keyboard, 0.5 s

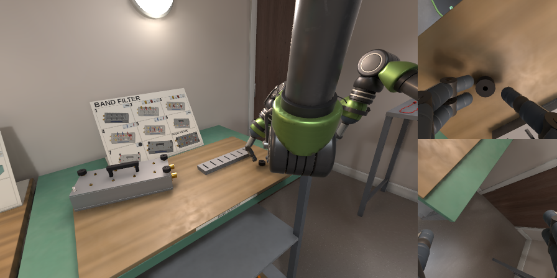R 404 258 673, -20 74 65, 20 -62 76, 126, tips 0 -75 146, 12 74 147, -12 74 147. L 175 358 658, 0 100 0, -100 0 8, 33, tips 0 25 146, 12 -25 147, -12 -25 147. Base. Camera 404, -2 38 92, 100 6 0

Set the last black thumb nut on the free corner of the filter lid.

L> f9
